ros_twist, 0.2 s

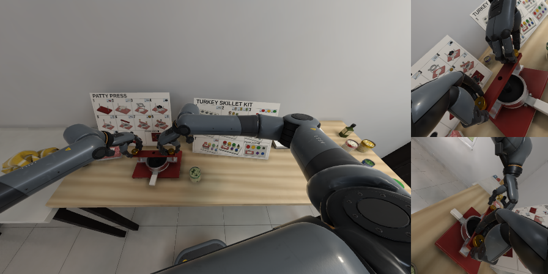R 534 34 126, 1 0 -100, 17 99 0, 33, tips 17 22 124, 26 72 125, 6 72 125, -13 40 66. L 579 197 128, -1 -1 -100, -77 64 0, 33, tips 17 -22 124, 26 -71 125, 6 -71 125, -13 -40 66. Base. Camera 126 -21 645, 65 -18 -74, -27 -96 0

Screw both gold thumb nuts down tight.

right_twist: {linear: {x: 0.001, y: -0.002, z: -0.001}, angular: {x: -0.01, y: 0.02, z: 1.56}}
right_gripper: {position: 0.033}
right_thumb: {thumb_x: 0.000, thumb_y: 0.000, thumb_z: 0.000}
right_index: {index_x: 0.000, index_y: 0.000, index_z: 0.000}
right_middle: {middle_x: 0.000, middle_y: 0.000, middle_z: 0.000}
right_ring: {ring_x: 0.000, ring_y: 0.000, ring_z: 0.000}
left_twist: {linear: {x: 0.002, y: -0.005, z: -0.002}, angular: {x: 0.01, y: 0.05, z: 1.56}}
left_gripper: {position: 0.033}
left_thumb: {thumb_x: 0.000, thumb_y: 0.000, thumb_z: 0.000}
left_index: {index_x: 0.000, index_y: 0.000, index_z: 0.000}
left_middle: {middle_x: 0.000, middle_y: 0.000, middle_z: 0.000}
left_ring: {ring_x: 0.000, ring_y: 0.000, ring_z: 0.000}
cmd_vel: {linear: {x: 0.000, y: 0.000}, angular: {z: 0.00}}
